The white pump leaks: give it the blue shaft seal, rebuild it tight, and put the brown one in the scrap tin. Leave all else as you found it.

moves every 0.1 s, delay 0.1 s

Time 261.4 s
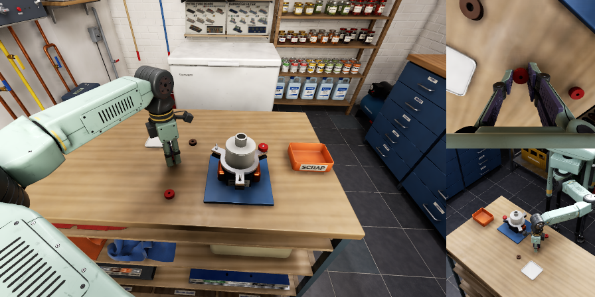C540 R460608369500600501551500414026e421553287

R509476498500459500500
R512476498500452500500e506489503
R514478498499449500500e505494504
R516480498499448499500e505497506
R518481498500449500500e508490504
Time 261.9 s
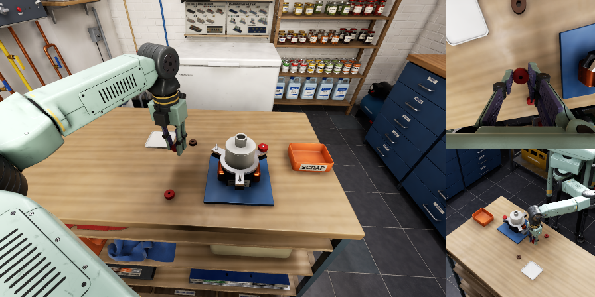C540 R466596368500600500598500478026e425546288

R520481497500448500500e507493506
R521483497500448500500e507494506
R521486497500449499500e506497508
R522487496500448500500e508494507
R523487496500448500500e508495508
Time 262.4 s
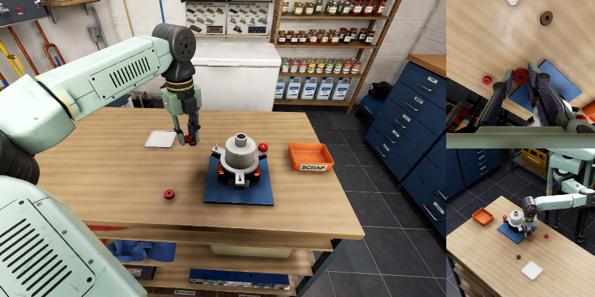C540 R476587367500600501574500567026e428543291

R524489497500448500500e508498510
R523490497500449499500e509496509
R524493496500451499500e510493507
R525495496500454499500e509496509
R524502497500466499500e508498509
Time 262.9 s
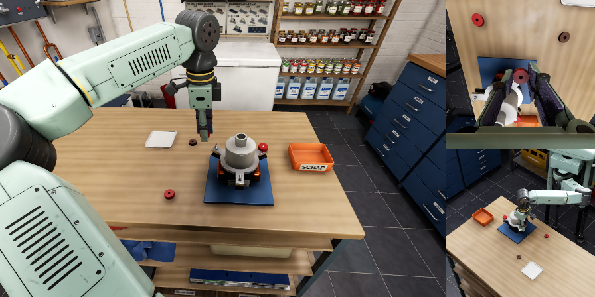C540 R490582365500600501490499599026e433539295

R519508498499480500500e506498506
R511510498499490500500
R504508499
R500504500
hold
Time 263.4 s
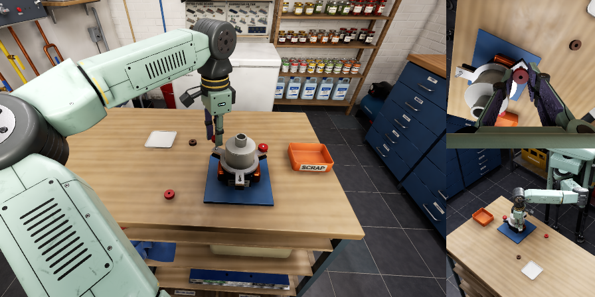C540 R496585364500600500463500593026e436539298

hold
R500500500500499500500
R500501500501494500500
R500503500501489500500
R500504500500491500500
R500505501
